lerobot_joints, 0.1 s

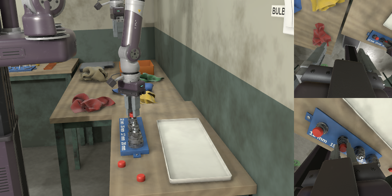R joints -19 62 13 116 1 -11 -17, 332 -96 76, 0 0 -100, 58 -82 0, 23. L joints 11 0 35 110 0 34 -11, 361 250 332, 0 0 -100, 0 -100 0, 94. Torso joints 917. Base. Camera 82 -1241 473, 25 93 -28, 96 -27 -4
{"right_j1.pos": -18.9, "right_j2.pos": 61.9, "right_j3.pos": 13.2, "right_j4.pos": 115.8, "right_j5.pos": 0.8, "right_j6.pos": -11.1, "right_j7.pos": -17.3, "right_grip.pos": 24, "left_j1.pos": 11.2, "left_j2.pos": 0.4, "left_j3.pos": 34.9, "left_j4.pos": 109.9, "left_j5.pos": -0.3, "left_j6.pos": 34.4, "left_j7.pos": -11.0, "left_grip.pos": 100, "t1.pos": 916.7, "forward.pos": 0.0, "left.pos": 0.0, "turn_left.pos": 0.0}

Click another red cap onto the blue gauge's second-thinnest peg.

{"right_j1.pos": -18.9, "right_j2.pos": 62.9, "right_j3.pos": 13.3, "right_j4.pos": 114.9, "right_j5.pos": 0.8, "right_j6.pos": -11.2, "right_j7.pos": -17.3, "right_grip.pos": 12, "left_j1.pos": 11.2, "left_j2.pos": 0.5, "left_j3.pos": 34.9, "left_j4.pos": 109.8, "left_j5.pos": -0.4, "left_j6.pos": 34.5, "left_j7.pos": -10.9, "left_grip.pos": 100, "t1.pos": 916.6, "forward.pos": 0.0, "left.pos": 0.1, "turn_left.pos": 0.0}
